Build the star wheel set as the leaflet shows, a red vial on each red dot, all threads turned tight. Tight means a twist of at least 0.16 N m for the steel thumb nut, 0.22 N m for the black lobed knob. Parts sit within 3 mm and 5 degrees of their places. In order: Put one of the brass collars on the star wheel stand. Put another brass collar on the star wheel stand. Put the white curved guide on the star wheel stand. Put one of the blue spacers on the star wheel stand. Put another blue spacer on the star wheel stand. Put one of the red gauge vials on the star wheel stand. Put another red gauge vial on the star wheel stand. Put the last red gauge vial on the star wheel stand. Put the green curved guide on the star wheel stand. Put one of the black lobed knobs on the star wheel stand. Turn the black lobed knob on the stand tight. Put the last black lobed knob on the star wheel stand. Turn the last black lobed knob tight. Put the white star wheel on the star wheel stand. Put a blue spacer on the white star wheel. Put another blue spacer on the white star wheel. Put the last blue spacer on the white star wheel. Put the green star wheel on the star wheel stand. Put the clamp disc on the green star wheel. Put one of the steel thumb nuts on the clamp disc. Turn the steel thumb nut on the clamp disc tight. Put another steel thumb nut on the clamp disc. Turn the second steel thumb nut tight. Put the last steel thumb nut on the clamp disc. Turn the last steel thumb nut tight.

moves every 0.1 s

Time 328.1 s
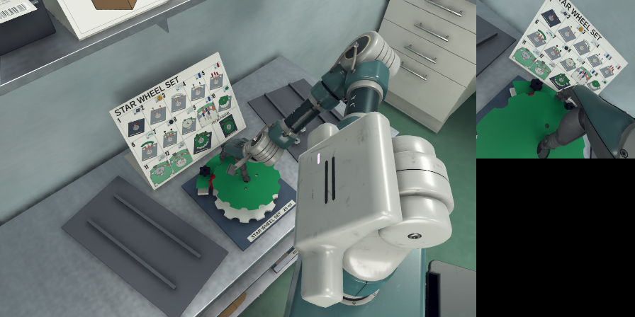C554 R497736409497600503434496575085t515497625i524598626m506597625r490543556l478542551e573630405

R500505499
R500504499
R501502499
hold
hold
R500501499t500522501i499490502m500486500
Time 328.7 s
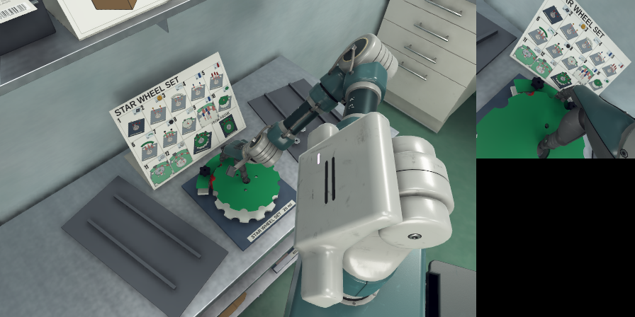C554 R497738409498600503434497575085t515497625i524598626m506597625r490543556l478542551e572631405

Rt499500500i500499500m500499500
Rt500499500i500501500m500501500
R501500498500500501500t500499500i500501500m500502500
Rt500499500i500502500m500502500
hold
